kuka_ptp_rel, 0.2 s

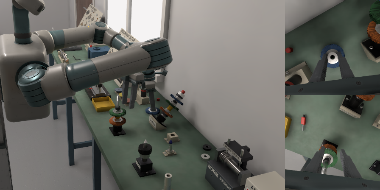R joints 109 17 -108 110 109 -74 69, 494 -17 994, -10 -3 -99, 30 -96 0, 48. L joints 92 27 -106 91 -96 67 46, 689 118 880, 17 -6 -98, -33 -94 0, 31. Torso joints 707. Base. Camera -14 -1385 1730, 35 83 -43, 93 -37 5

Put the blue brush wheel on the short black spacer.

R: PTP_REL {A1 -0.04, A2 2.43, A3 -1.38, A4 -3.09, A5 -2.73, A6 0.61, A7 -2.39}
R: GRIP(63.7)
L: PTP_REL {A1 0.19, A2 -0.03, A3 0.08, A4 0.16, A5 0.12, A6 0.16, A7 0.14}
L: GRIP(21.0)
